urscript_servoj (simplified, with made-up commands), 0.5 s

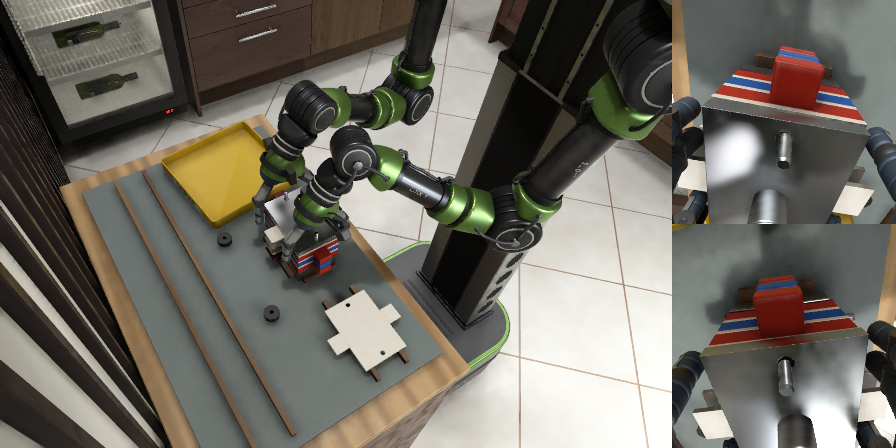R joints -13 -3 125 -5 -84 -165, 463 -127 954, -4 9 -100, -100 2 4, 114, tips 0 -66 146, 12 66 147, -12 65 147. L joints -36 6 114 -21 -88 -142, 461 -24 954, -4 -9 -100, 100 9 -4, 115, tips 0 67 145, 12 -66 147, -12 -65 147. Torso joints 667. Base. Camera 784 466 1783, -37 -48 -80, -84 54 6
right: servoj([-0.2349, -0.0578, 2.1792, -0.0923, -1.4632, -2.8738])
right: rq_move(23)
right: set_thumb([0.000, -0.066, 0.146])
right: set_index([0.012, 0.066, 0.147])
right: set_middle([-0.012, 0.065, 0.147])
left: servoj([-0.6310, 0.1064, 1.9914, -0.3606, -1.5337, -2.4851])
left: rq_move(23)
left: set_thumb([0.000, 0.067, 0.145])
left: set_index([0.012, -0.066, 0.147])
left: set_middle([-0.012, -0.065, 0.147])
set_torso([0.667])
set_base([0.000, 0.000, 0.0000])

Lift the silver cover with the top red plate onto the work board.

right: rq_move(72)
right: set_thumb([0.000, -0.054, 0.146])
right: set_index([0.012, 0.054, 0.147])
right: set_middle([-0.012, 0.053, 0.147])
left: servoj([-0.6302, 0.1049, 1.9902, -0.3606, -1.5301, -2.4838])
left: rq_move(72)
left: set_thumb([0.000, 0.055, 0.145])
left: set_index([0.012, -0.054, 0.147])
left: set_middle([-0.012, -0.053, 0.147])
set_base([0.000, 0.000, -0.0001])
